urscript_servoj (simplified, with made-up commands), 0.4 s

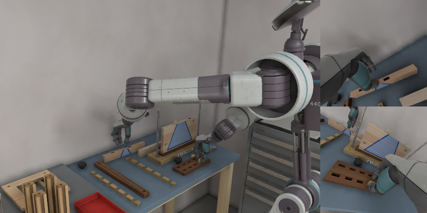R joints 67 38 -105 125 8 -94 112, 473 -52 48, 10 0 -99, 97 -24 10, 7, tips 21 38 154, 23 78 155, 9 54 93. L joints 92 30 -115 72 50 -39 72, 859 171 71, 1 0 -100, -100 -1 -1, 31, tips 21 -32 153, 30 -84 154, 6 -84 154. Torso joints 556. Base. Camera -468 1262 894, 65 -68 -33, -72 -70 3
right: servoj([1.1698, 0.6546, -1.8268, 2.1839, 0.1335, -1.6320, 1.9626])
right: rq_move(240)
right: set_thumb([0.021, 0.038, 0.154])
right: set_index([0.023, 0.078, 0.155])
right: set_middle([0.009, 0.054, 0.093])
left: servoj([1.5986, 0.5319, -2.0093, 1.2640, 0.8705, -0.6782, 1.2608])
left: rq_move(189)
left: set_thumb([0.021, -0.032, 0.153])
left: set_index([0.030, -0.084, 0.154])
left: set_middle([0.006, -0.084, 0.154])
set_torso([0.556])
set_base([0.000, 0.000, 0.0000])

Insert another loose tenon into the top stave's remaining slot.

right: servoj([1.1631, 0.6525, -1.8313, 2.1733, 0.1257, -1.6251, 1.9672])
right: set_middle([0.009, 0.054, 0.092])
left: set_middle([0.006, -0.083, 0.154])
set_base([0.000, 0.000, 0.0001])
